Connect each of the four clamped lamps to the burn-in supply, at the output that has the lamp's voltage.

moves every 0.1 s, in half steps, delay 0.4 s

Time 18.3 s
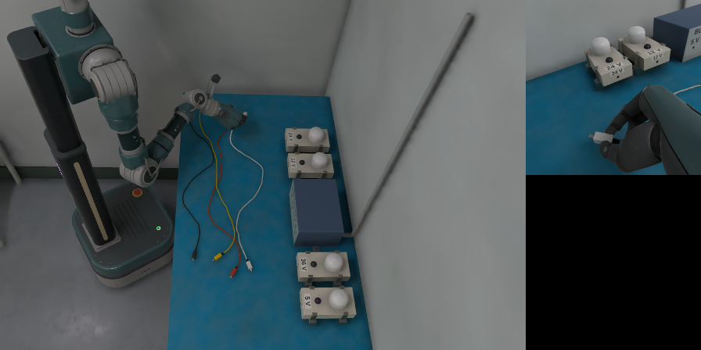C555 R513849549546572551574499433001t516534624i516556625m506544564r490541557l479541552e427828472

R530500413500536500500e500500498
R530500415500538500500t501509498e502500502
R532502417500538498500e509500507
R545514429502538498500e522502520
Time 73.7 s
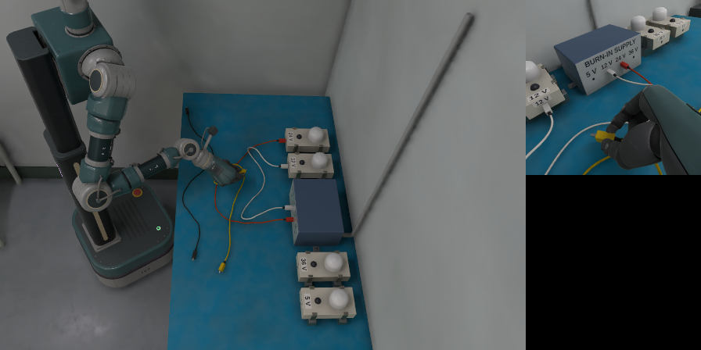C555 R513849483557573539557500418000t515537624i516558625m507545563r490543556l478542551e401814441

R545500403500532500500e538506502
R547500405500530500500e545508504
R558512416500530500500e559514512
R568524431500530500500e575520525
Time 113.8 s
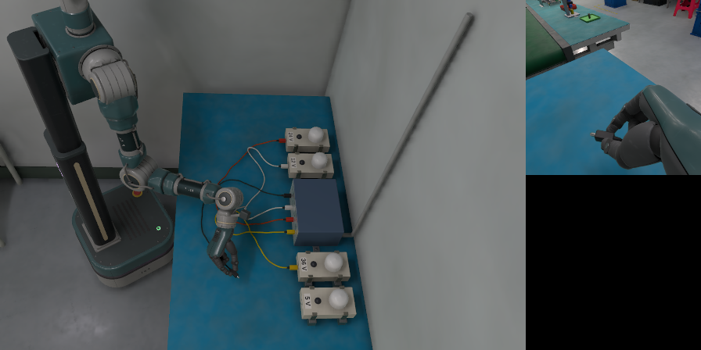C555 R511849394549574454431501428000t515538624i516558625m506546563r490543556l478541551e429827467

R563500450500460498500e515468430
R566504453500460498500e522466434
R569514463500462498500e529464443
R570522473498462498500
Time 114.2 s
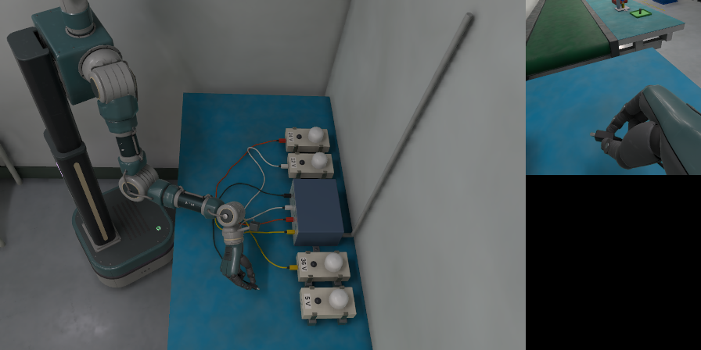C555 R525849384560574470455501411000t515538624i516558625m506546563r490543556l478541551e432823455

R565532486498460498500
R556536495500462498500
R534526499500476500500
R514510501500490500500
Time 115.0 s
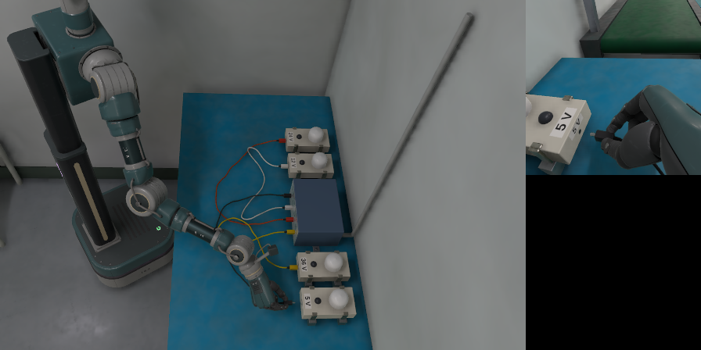C555 R549858376568573500500500400000t515538624i516558625m506546563r490543556l478541551e442810438

R506498499500500504500
R512496499501502506500
R516496498499502506500
R514498499499500506500
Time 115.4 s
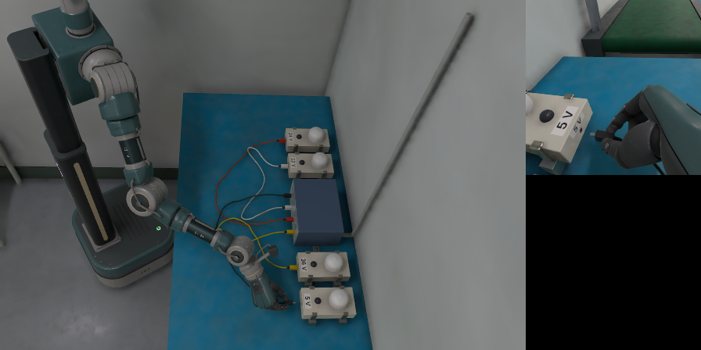C555 R549858376568573500500500400000t515538624i516558625m506546563r490543556l478541551e442810438

R510498501
R508496501500500502500
R506498501
R508496503
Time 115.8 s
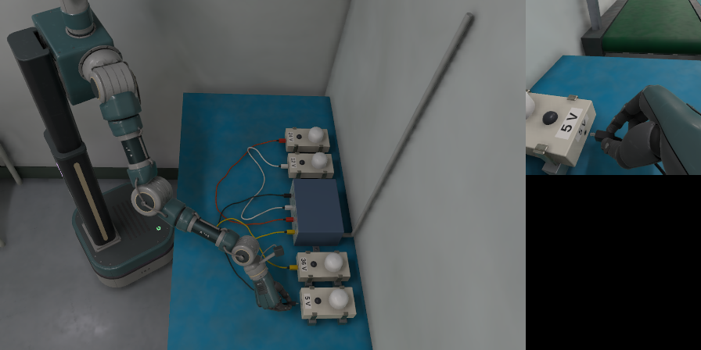C555 R552858375565576500500500400000t515538624i516558625m506546563r490543556l478541551e447808437

R509498505
R511498507
R515498509
R517498510t506531485
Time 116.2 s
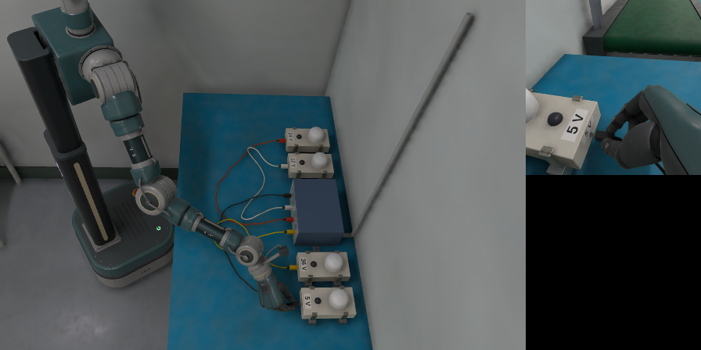C555 R554858375564577500500500400000t515538624i516558625m506546563r490543556l478541551e449807438

R519500512
R517500512
R515498515
R515500515
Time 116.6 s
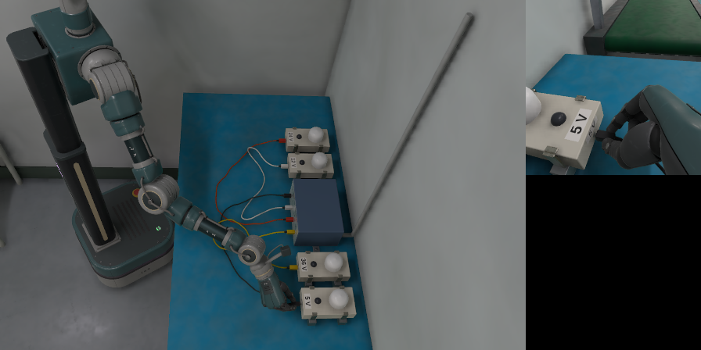C555 R555858375564577499499500400000t514538624i516559625m506546563r490543556l478541551e451807438

hold
hold
Rt507528486
hold
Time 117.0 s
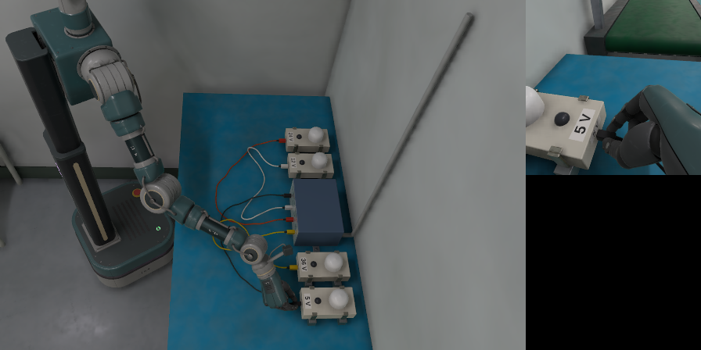C555 R556858376563577499499500400000t513539623i516560626m506546563r490543556l478541551e453807439

R511500511
R504500502t508527487i507465482
R495500494
R493500495
R494498499t506521491i505473488
R498498502t501508497i501491497
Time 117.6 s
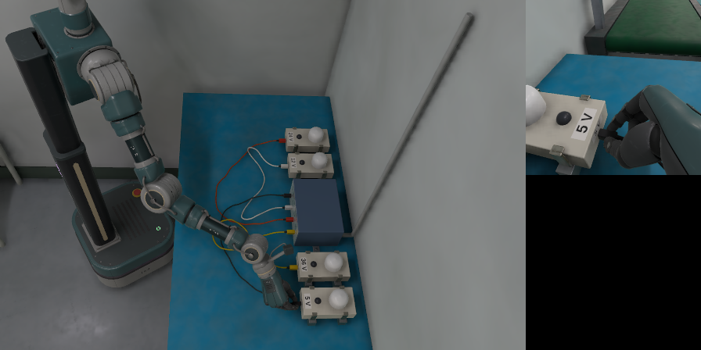C555 R556858376563577499499500400000t513540623i515561626m506546563r490543556l478541551e453807439

R502498504t499500500i499501500
Rt499500500i500502500
Rt500499500i500502500
Rt501499500i500502500
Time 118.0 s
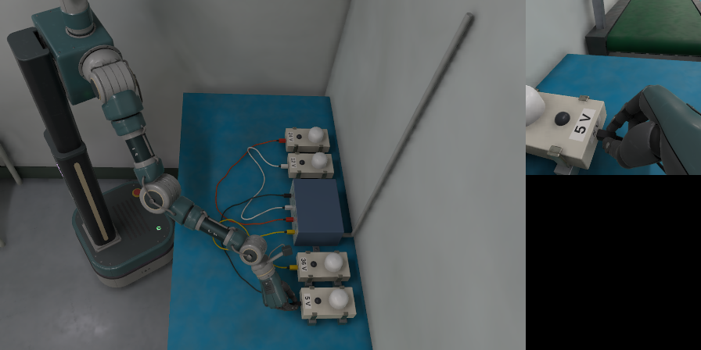C555 R556858376564577500500500400000t514539624i516560626m506545563r490543556l478541551e451807438

Rt501494500i500505500m500500502r500499501l500499501
Rt502492500i500503500m500501504r500499502l501498503
Ri500501500m500499505r500498506l501498505
Rt501498500i500498499m500498507r500499504
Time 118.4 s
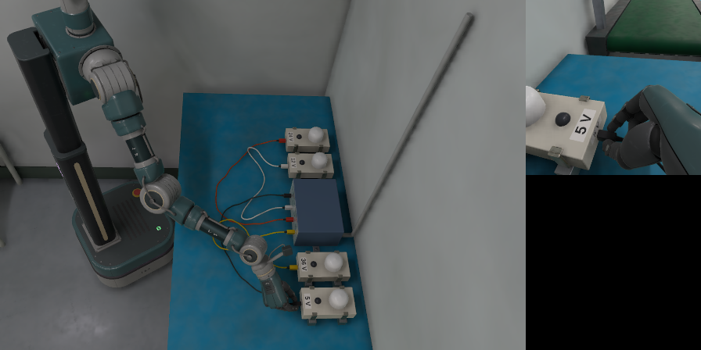C555 R556858375564577500500500400003t513536624i515563626m506545563r490543556l478541551e452807438

R490486501t500495500i499503499r500499507
R480466500t500490501i499510500m500499504r500499505l500500502
R464444499t500488500i499511500m500500502r500499503e455500474
R450428499i500507500m500500502r500500502l500500502
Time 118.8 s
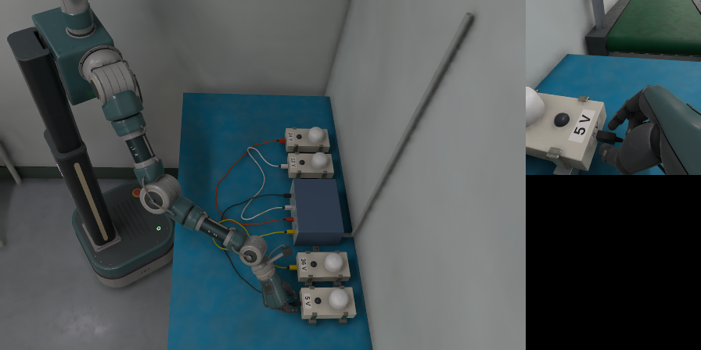C555 R556858375564577500500500400011t515529624i515566626m507545568r490541560l479539555e452806438

R440424498r500500501
R433426496l500500502
R431428497
R432434499e438494478
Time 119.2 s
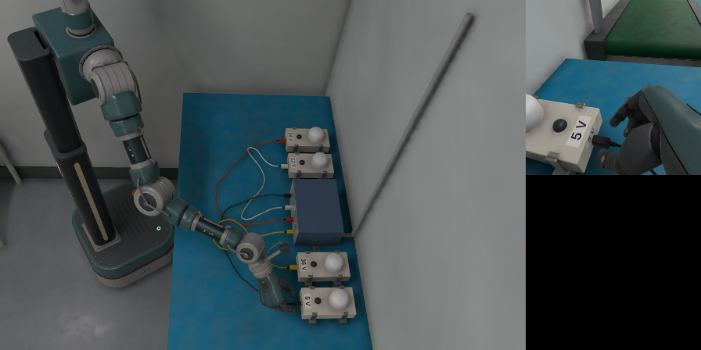C555 R551850375564577499500500400025t515519624i515575625m507543573r490540565l478539557e442807434

R440444498e446492481
R454456498l501500500e461492488
R472472501
R488488501
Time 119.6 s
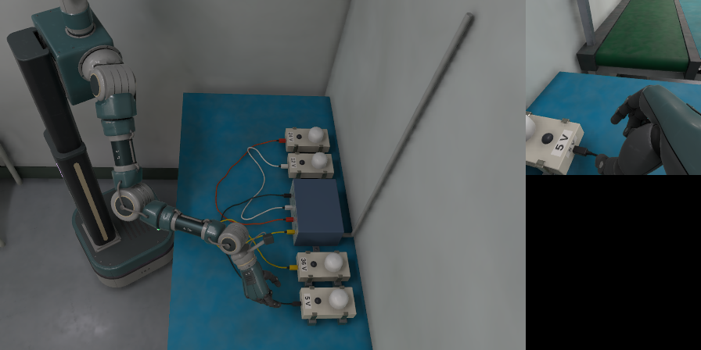C555 R537834374564577500499500400028t515517624i515576625m507543574r490540566l478539559e427807430

hold
R500500502
hold
hold
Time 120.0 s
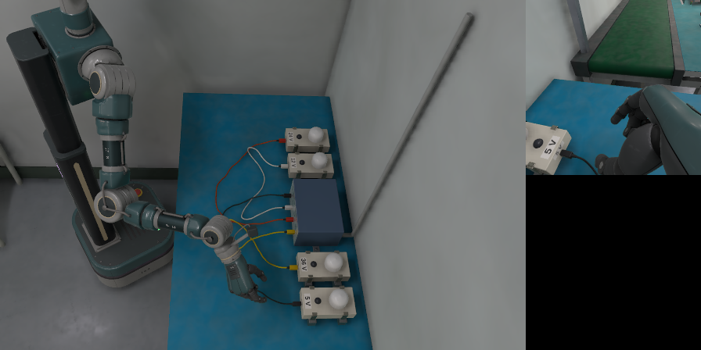C555 R529826374564577500500500400028t515516624i515576625m507543574r490540566l479539559e421807429

hold
R500500504
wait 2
R500498502
hold
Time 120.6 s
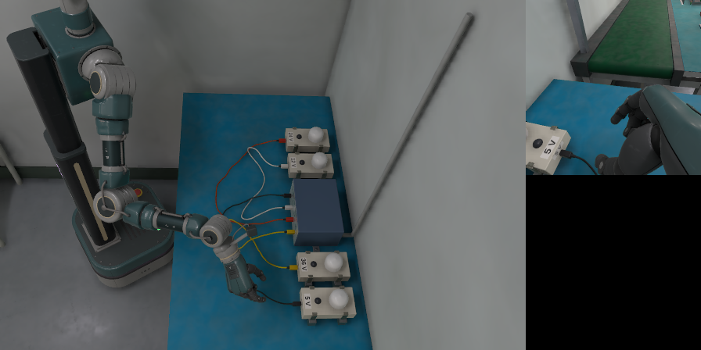C555 R529826374564577500500500400028t515516624i515576625m507543574r490540566l479539559e421807429

hold
hold
hold
hold
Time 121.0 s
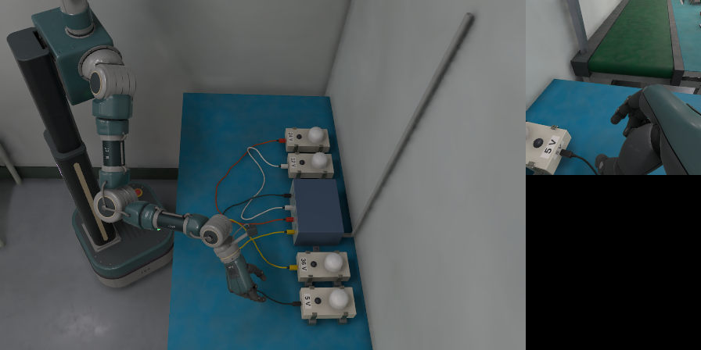C555 R529826374564577500500500400028t515516624i515576625m507543574r490540566l479539559e421807429

hold
hold
hold
hold
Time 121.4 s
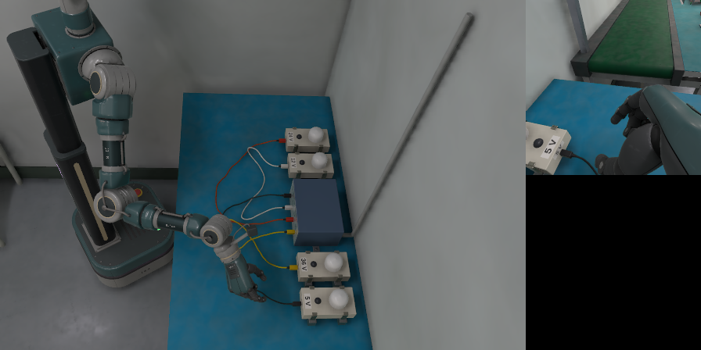C555 R529826374564577500500500400028t515516624i515576625m507543574r490540566l479539559e421807429

done
